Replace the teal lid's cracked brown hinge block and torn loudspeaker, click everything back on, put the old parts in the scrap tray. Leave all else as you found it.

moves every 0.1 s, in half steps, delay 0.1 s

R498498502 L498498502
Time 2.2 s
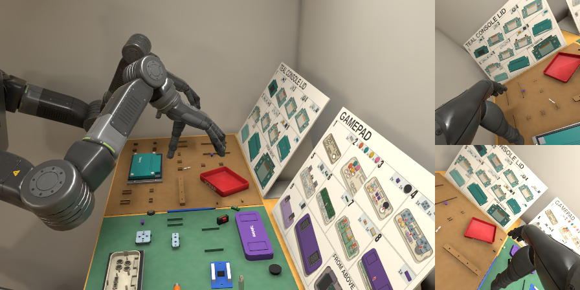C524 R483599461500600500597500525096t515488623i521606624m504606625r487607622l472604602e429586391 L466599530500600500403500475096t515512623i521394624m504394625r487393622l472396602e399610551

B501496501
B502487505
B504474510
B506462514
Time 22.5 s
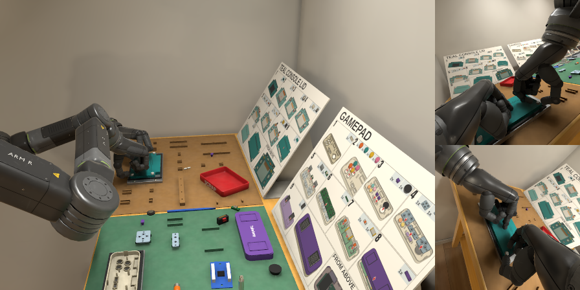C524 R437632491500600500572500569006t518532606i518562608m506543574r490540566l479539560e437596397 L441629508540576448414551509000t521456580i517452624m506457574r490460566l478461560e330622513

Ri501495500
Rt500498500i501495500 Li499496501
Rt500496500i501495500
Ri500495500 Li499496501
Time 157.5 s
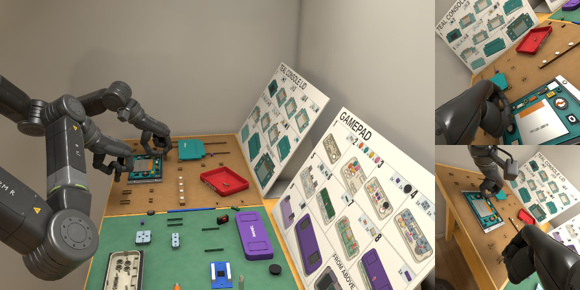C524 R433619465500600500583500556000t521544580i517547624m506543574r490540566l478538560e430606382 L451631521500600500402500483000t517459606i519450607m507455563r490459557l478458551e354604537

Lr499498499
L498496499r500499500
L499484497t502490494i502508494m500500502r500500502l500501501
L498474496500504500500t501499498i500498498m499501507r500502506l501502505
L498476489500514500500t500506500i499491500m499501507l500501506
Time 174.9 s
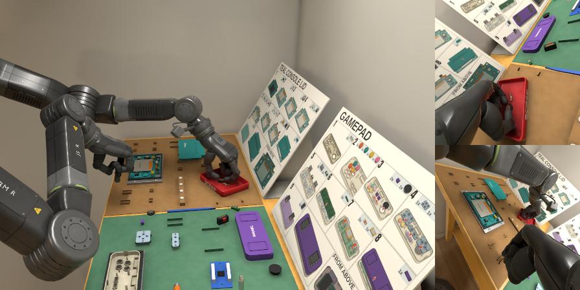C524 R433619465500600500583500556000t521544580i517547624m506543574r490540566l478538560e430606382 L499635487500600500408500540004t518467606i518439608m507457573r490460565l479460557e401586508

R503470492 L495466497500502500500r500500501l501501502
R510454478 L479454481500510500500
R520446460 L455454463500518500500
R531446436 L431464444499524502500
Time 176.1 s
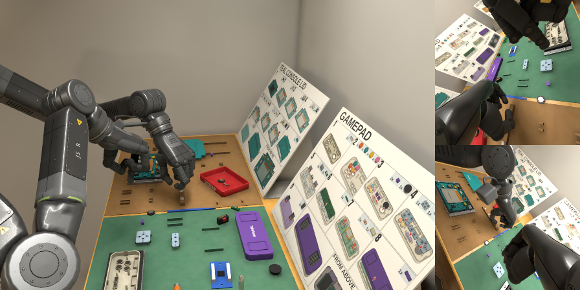C524 R450603434500600500583500556000t521544580i517547624m506543574r490540566l478538560e434596353 L467624459501600500430500572005t518467606i518439608m506457574r490460566l479461560e388598516

R508496481 L454518462497516501500
R503498492 L471520478499510502500
L487518491500506500500
L497510498
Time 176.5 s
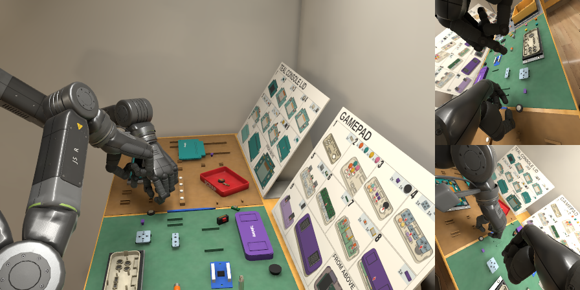C524 R452603429500600500583500556000t521544580i517547624m506543574r490540566l478538560e432594347 L458628451500600500439500579005t518467606i518439608m506457574r490460566l479461560e385601515

L497504501
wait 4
L499498502
R498498503
hold
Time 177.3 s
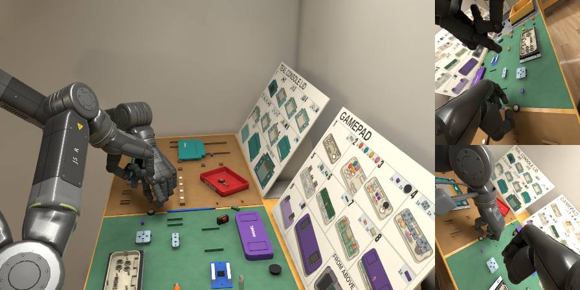C524 R452603429500600500583500556000t521544580i517547624m506543574r490540566l478538560e432594347 L458630451500600500440500580005t518467606i518439608m506457574r490460566l479461560e384602515

hold
L498498503
hold
hold
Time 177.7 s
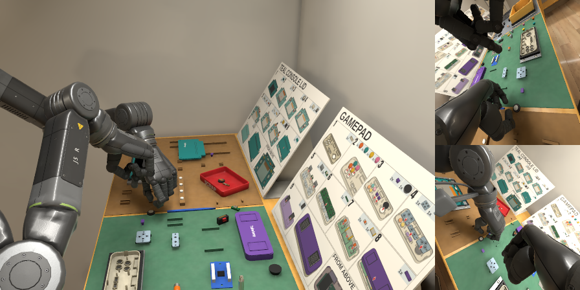C524 R452603429500600500583500556000t521544580i517547624m506543574r490540566l478538560e432594348 L458630451500600500440500580005t518467606i518439608m506457574r490460566l479461560e384602515

hold
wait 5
L492504497
L488510492
L484516492
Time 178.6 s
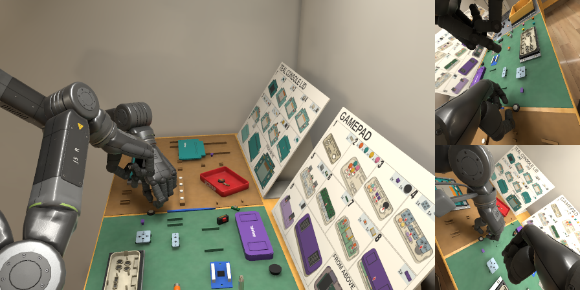C524 R452603429500600500583500556000t521544580i517547624m506543574r490540566l478538560e432594348 L457631451500600500440500580005t518467606i518439608m506457574r490460566l479461560e384602515

L487518494
L492518497
L497514501
L497510501
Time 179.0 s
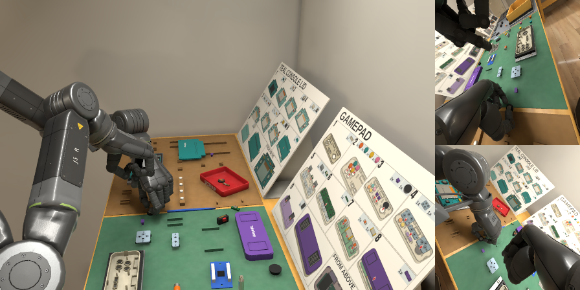C524 R452603429500600500583500556000t521544580i517547624m506543574r490540566l478538560e432594348 L455634450500600500440500580005t518467606i518439608m506457574r490460566l479461560e382604515

L497506501
hold
hold
Lt500497500i500502500
Lt500495500i500505500
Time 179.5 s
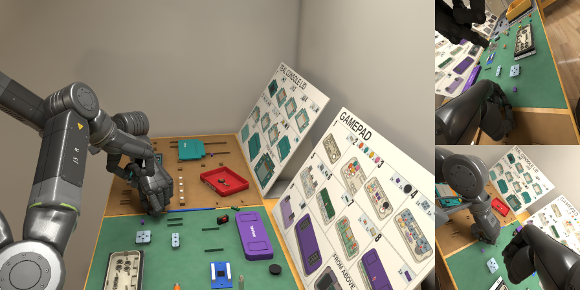C524 R452603429500600500583500556000t521544580i517547624m506543574r490540566l478538560e432594348 L455636450500600500440500580004t518467606i518439608m506457574r490460566l479461560e382604514

hold
Li501505500
Lt500501499i500501499
Lt501499498i501504498m500500498r500500498l500500498
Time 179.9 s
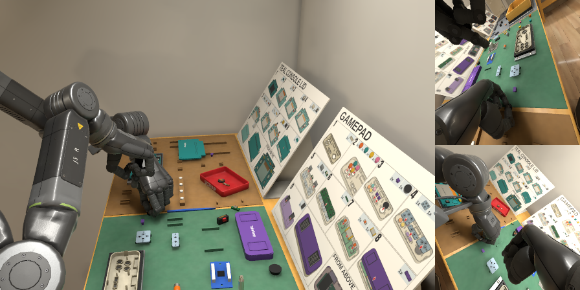C524 R452603429500600500583500556000t521544580i517547624m506543574r490540566l478538560e432594348 L455636449500600500440500580000t518464607i518442609m506457574r490460566l479461560e382604514

Lt501497497i501504497m501500497r500500497
Ll501500497
Lt500495498i501504498m500500497r500500497l501499497
Lm500500497r500500497
